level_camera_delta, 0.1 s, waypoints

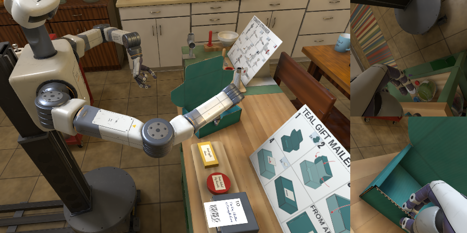R 155 698 741, 17 99 -1, -49 10 87, 0, tips 16 41 124, 25 53 126, 6 53 124, -10 43 56, -22 42 51. L -149 639 1004, 75 65 -11, 59 -60 54, 41, tips 15 -19 124, 24 -75 125, 6 -74 125, -10 -40 66, -21 -39 60. Base. Camera 763, -2 66 75, 100 4 0

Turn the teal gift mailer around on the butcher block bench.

R506500500500491500501t504528486i495485493m499491495r500499501l501499501 L501500500500498500499m500500500r500500500l500500500 B499500500
